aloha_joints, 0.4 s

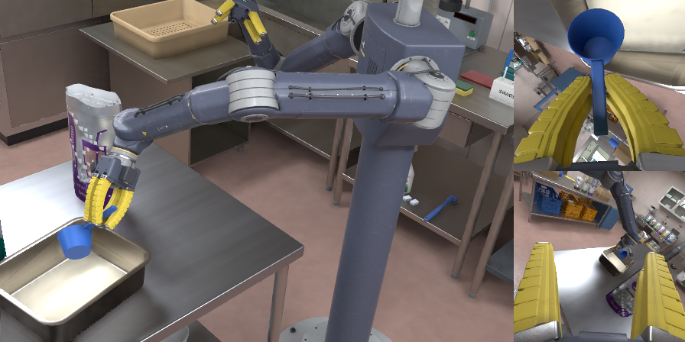R joints 26 39 19 128 -91 102 -77, 410 -252 470, 15 98 -15, 91 -7 41, 110. L joints 101 14 -135 68 -134 88 -18, 800 298 210, 36 62 -70, -67 -34 -66, 14. Camera 713 1539 1163, -18 -82 -54, -98 17 7
[1.755, 0.248, -2.353, 1.192, -2.336, 1.542, -0.322, 0.12, 0.451, 0.673, 0.336, 2.228, -1.595, 1.776, -1.349, 1.00]

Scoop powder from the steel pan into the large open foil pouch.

[1.747, 0.250, -2.349, 1.185, -2.338, 1.537, -0.359, 0.00, 0.452, 0.673, 0.335, 2.228, -1.595, 1.776, -1.349, 1.00]
